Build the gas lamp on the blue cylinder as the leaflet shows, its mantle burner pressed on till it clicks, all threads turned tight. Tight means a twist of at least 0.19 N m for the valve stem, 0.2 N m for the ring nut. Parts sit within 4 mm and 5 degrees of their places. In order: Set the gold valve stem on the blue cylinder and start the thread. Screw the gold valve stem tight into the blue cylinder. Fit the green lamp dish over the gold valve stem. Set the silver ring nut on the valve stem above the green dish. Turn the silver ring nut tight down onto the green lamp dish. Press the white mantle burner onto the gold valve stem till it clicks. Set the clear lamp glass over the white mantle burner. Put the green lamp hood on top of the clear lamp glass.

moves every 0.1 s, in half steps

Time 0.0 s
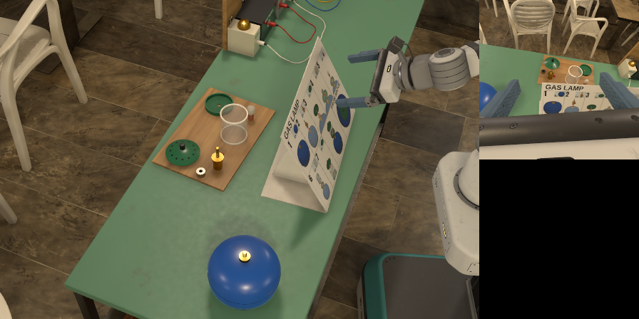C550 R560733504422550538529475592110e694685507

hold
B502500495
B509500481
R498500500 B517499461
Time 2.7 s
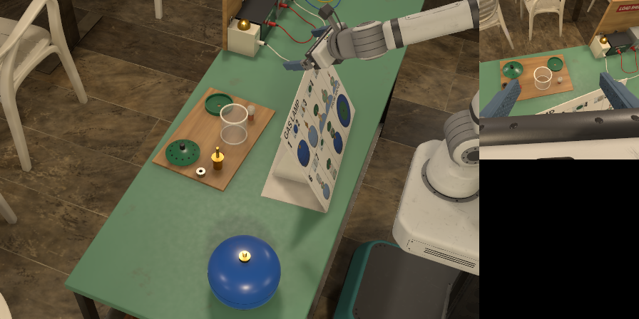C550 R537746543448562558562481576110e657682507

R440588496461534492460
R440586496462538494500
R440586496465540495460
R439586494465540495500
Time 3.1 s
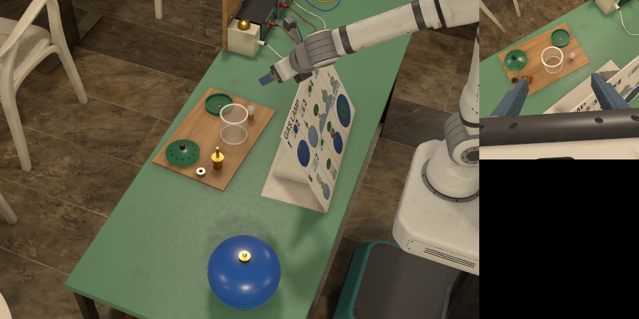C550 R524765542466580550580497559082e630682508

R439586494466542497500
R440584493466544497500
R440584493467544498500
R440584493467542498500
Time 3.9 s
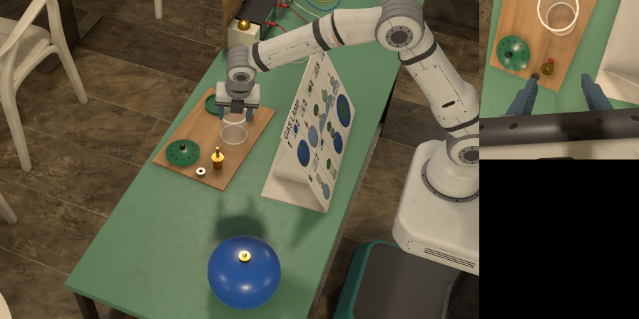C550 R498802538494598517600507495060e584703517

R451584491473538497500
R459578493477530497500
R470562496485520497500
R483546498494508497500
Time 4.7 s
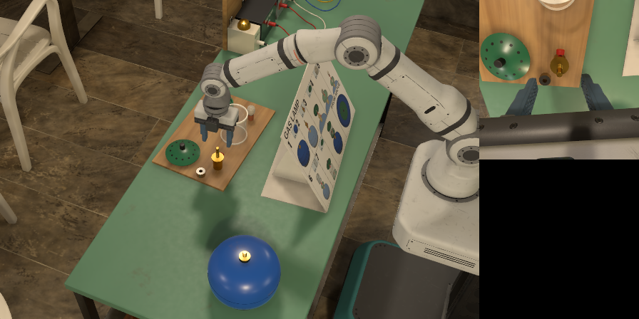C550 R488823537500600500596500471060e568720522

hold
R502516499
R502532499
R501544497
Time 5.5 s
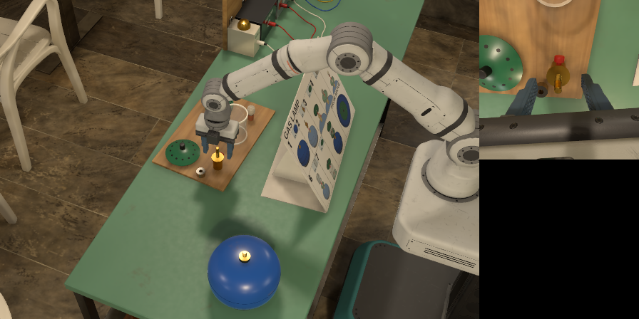C550 R488836536500600500596500471060e564726523

R500528500
R501516502
hold
R500498500
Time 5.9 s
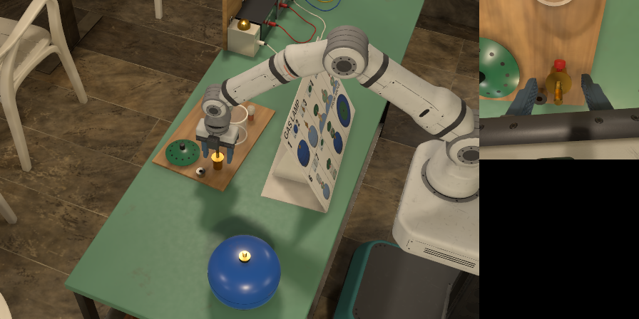C550 R488840536500600500596500471060e563728523

R500498500500500500468
hold
hold
hold
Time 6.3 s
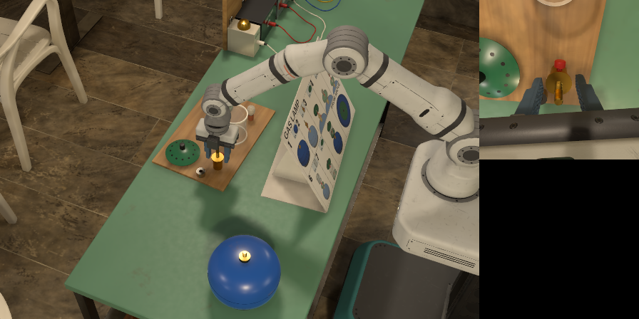C550 R488840537500600500596500471040e563728523

hold
hold
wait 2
R500486500500500500490
R499472498
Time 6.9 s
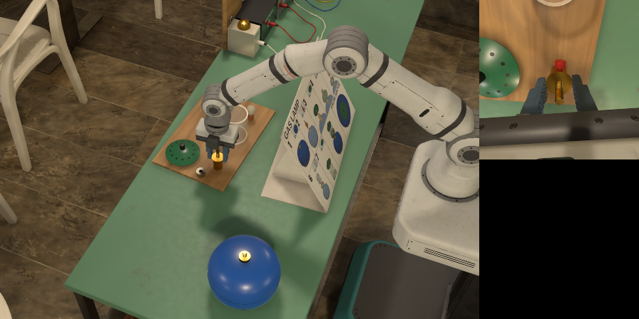C550 R488840536500600500596500471035e563728523

R499464498
R502462496
R501454486500498500500
R501444469
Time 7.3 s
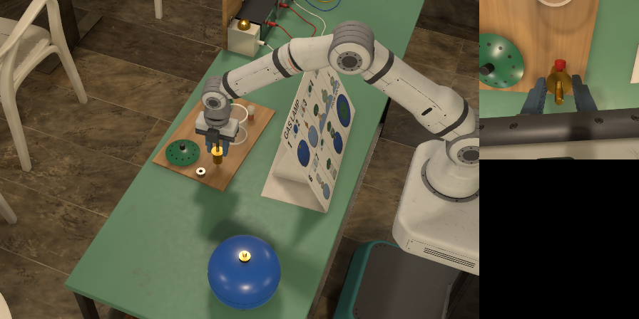C550 R488831535500600500596500471035e566723522

R502440443500502500500
R502440423500504500500
R502446407500506500500
R503452401
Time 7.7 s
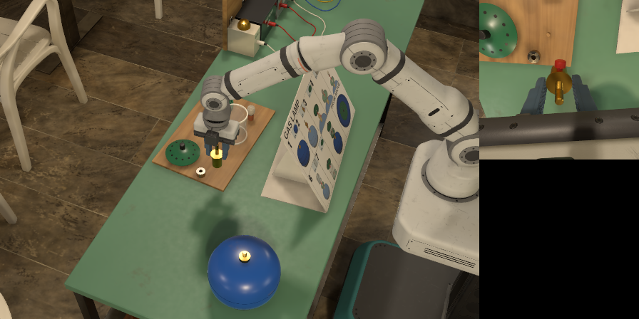C550 R488819520500600500595500469035e570716514

R503456401500504500500
R502458400500506500500
R503460397
R505464396498504501500
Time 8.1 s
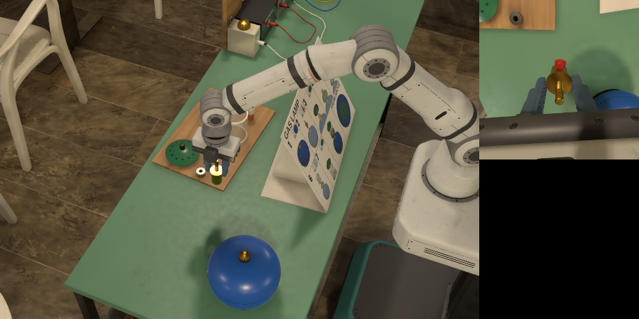C550 R489810498500600501594500466035e573713503

R507466397498504501500
R507468397500504500500
R509470396500504500500
R511472395
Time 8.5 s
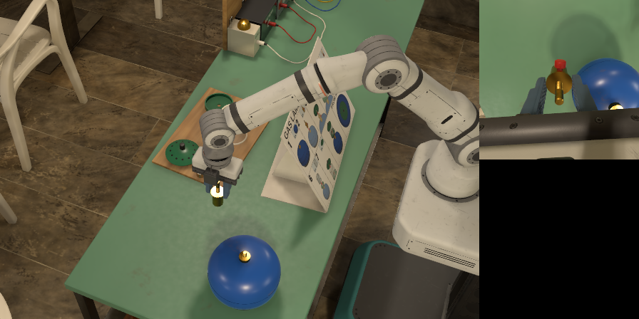C550 R490804475500600501593500463035e576711493

R516474396497504499500
R520480398
R525488407500502500500
R530494420500500500500
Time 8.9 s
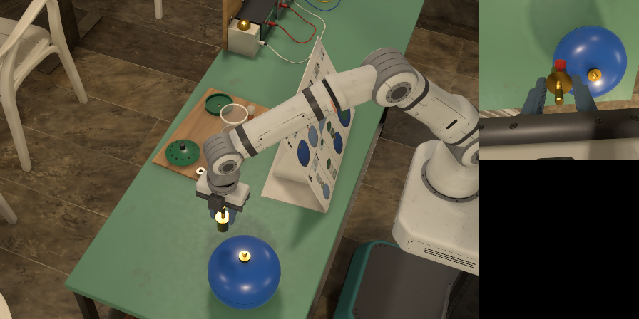C550 R495799453500600500592500461035e578712483

R530500444500496500500
R526506469
R515504487
R505500497498498501500
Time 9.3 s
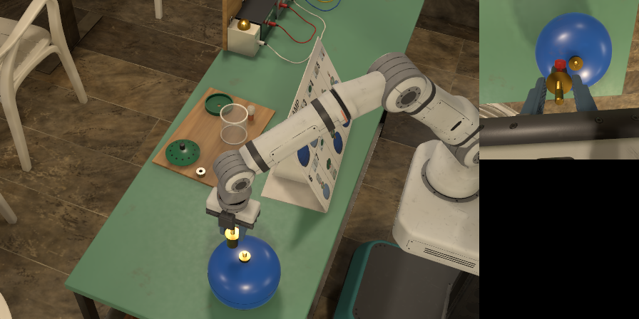C550 R500800445500600500593500462035e581710480

hold
hold
R513498495
R528500488
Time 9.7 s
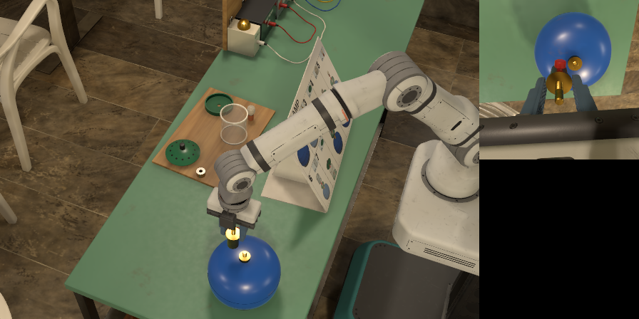C550 R501801445500600500593500463035e582710480

R535504484
R533510485
R520512491
R510512497
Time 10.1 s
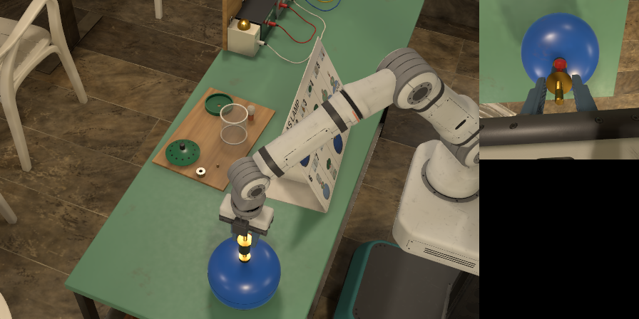C550 R507803442500600500593500463035e585707479

R502508499
hold
hold
hold
R500500500
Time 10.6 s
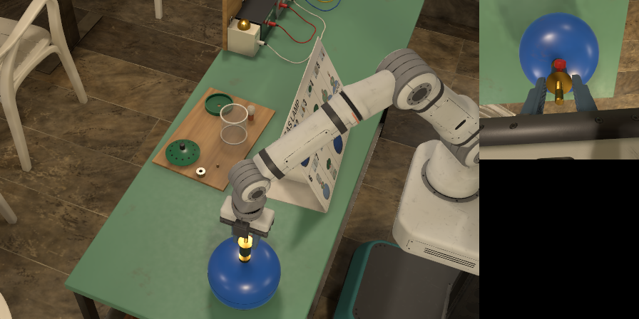C550 R508804442500600500593500463035e585707479

R500504500
R500508500
R501510502
R501508502
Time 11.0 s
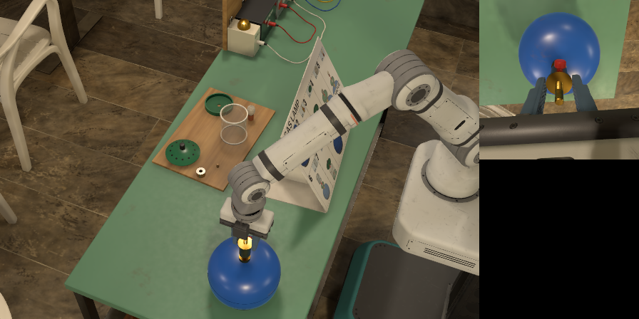C550 R507806442500600500593500463035e584708478

R500508500
R500508500
R502508499
R502498499
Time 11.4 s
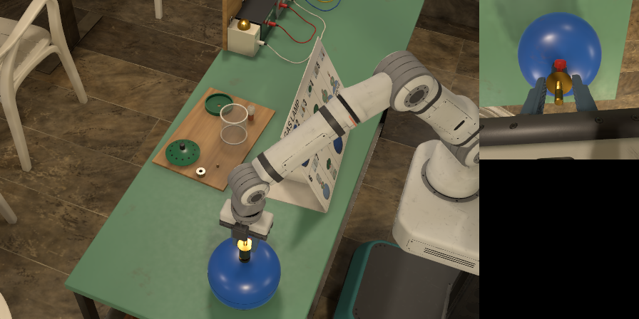C550 R507807442500600500593500463035e584708478

hold
hold
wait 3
R503498498500526500500
R503498498500556500500
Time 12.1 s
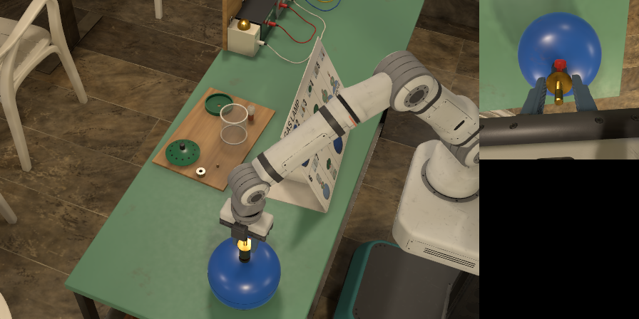C550 R507807442500600500587500451035e584708478

R503498498500588500500
R502498496500610500500
R501498497500620500500
R501498497500620500500
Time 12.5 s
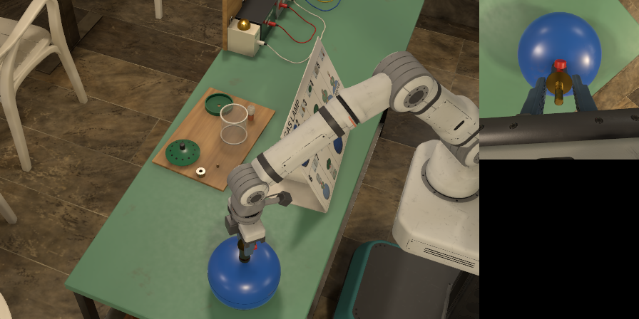C550 R507807442500600500526500404035e584709478

R500498496498622501500
R500498496498622501500
R498498497498622501500
R498498497498622501500
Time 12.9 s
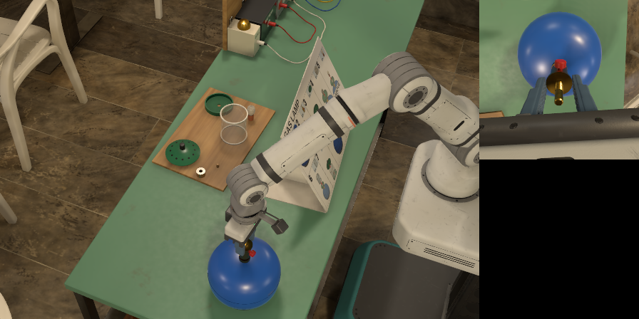C550 R507807442501600500441501419035e583709478

R498498497499622503500
R498498497499622503500
R496498498499622503500
R497498499499622503500
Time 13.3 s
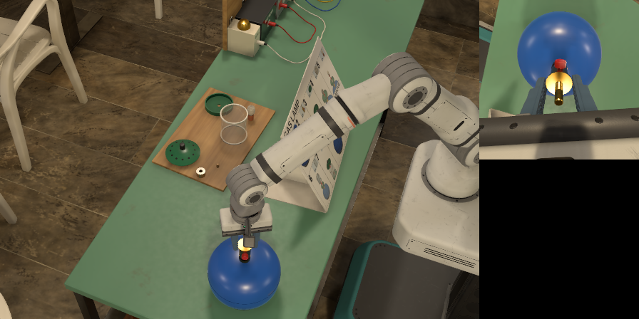C550 R507807442501600500400501495035e583709478

R497498499499622503500
R497498499499618503500
R497498499499600503500
R498498501500574504500
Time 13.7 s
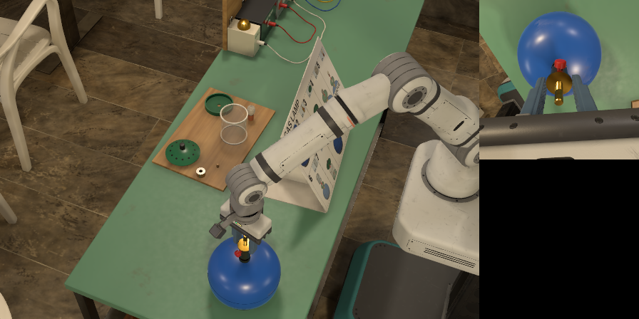C550 R507807442501600500426501567035e583709478

R497498502500540504500
R497498502501514502500
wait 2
R500498500500500500500
hold
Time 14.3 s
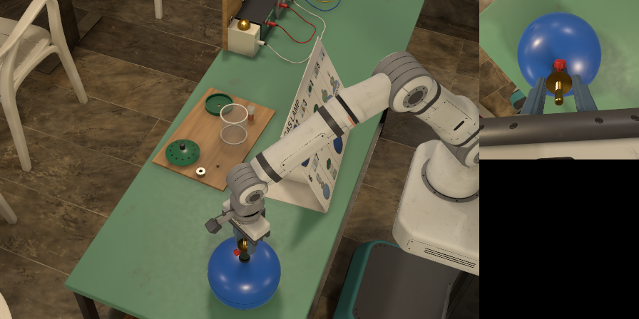C550 R507807442501600499434501576035e583709478

hold
hold
R500500500500500500511
hold
hold
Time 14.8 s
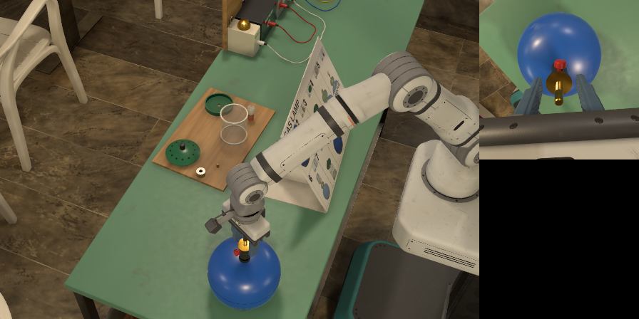C550 R507807442501600499435501576046e583709478

hold
R500500500500498500500
R498498501501478502500
R498494501501452502500
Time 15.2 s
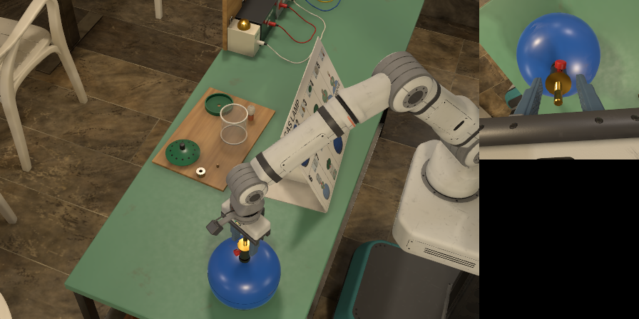C550 R507807442500600500426500568046e583709478

R500494500500420500500
R500498500502394499500
R500500500502382499500
R500500500500380500500
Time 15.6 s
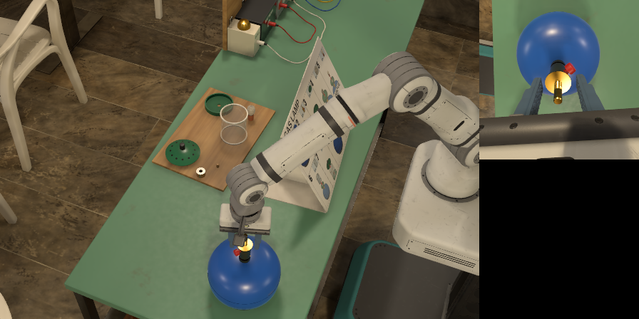C550 R507807442500600500400500496046e583709478

R500500500500380500500
R500500500500380500500
R502500499502380499500
R500500500502378499500
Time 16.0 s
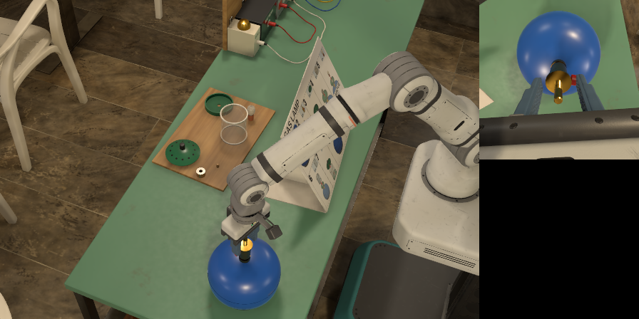C550 R507807442500600500440500420046e584709478

R500500500502378499500
R500500500499380498500
R502498499499380498500
R501498502502380499500
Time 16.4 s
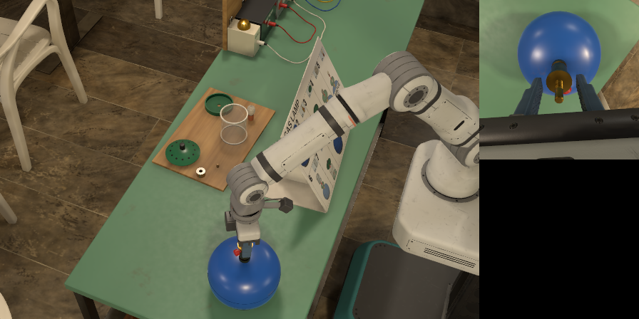C550 R507807442500600500526500403046e583709478

R500500500502380499500
R500500500500380500500
R500500500500378500500
R502500499500378500500
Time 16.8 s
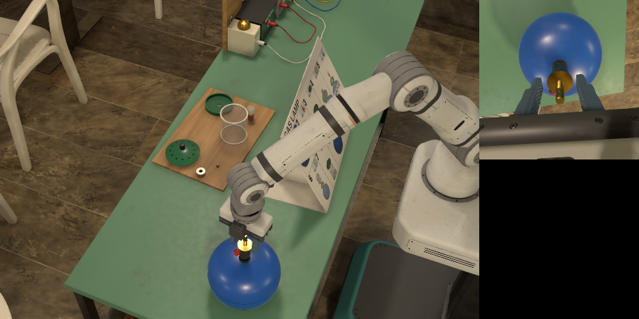C550 R507807442500600500592500460046e583709478

R502500499502380499500
R500500500502380499500
R500500500500380500500
R500500500500380500500
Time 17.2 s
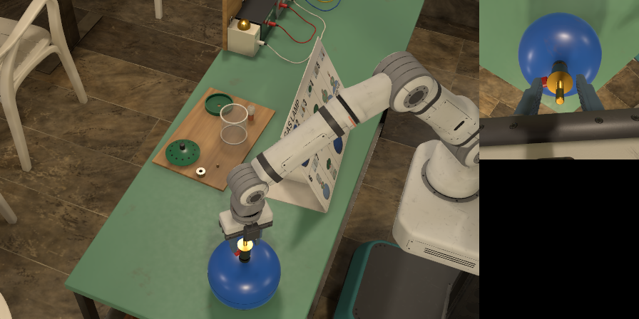C550 R507807442500600500588500547046e583709478

R500502500500380500500
R502504499502380499500
R502504499502398499500
R500500500500422500482
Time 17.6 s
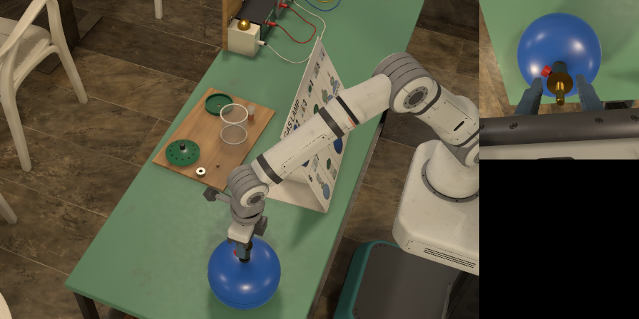C550 R507808442500600500528500596046e583709478

R501500502500454500500
R501500502500482500500
hold
hold
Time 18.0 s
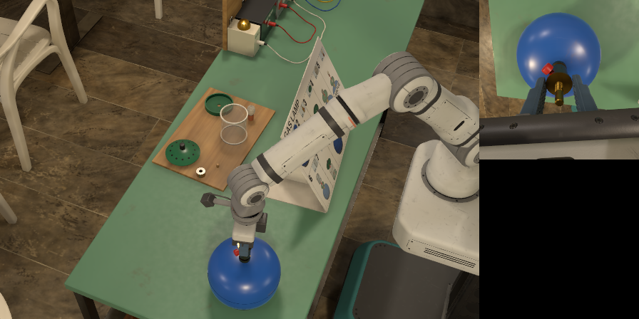C550 R507808442500600500514500599035e583709478

hold
R499498498500502500500
R499498498500522500490
R500498500498548501500
R500498500498580501500
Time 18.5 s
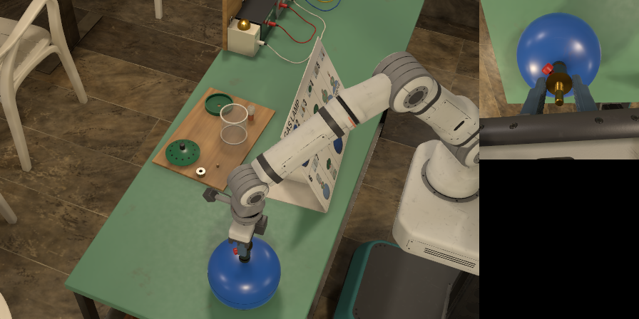C550 R507808442500600500538500593035e583709478

R499498498498606501500
R499498498498618501500
R500498500499620503500
R500498500499620503500
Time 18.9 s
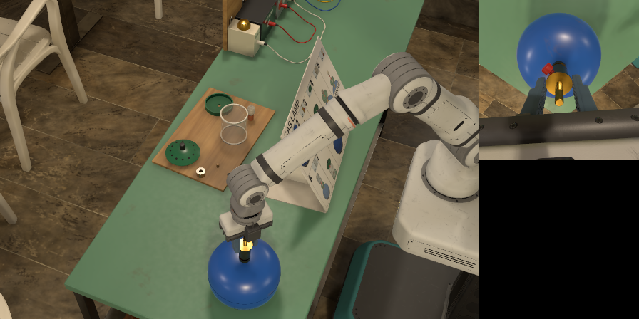C550 R507808442501600501595499531035e583709478

R500498500499622503500
R500498500499622503500
R500498500499620503500
R500500500499620503500
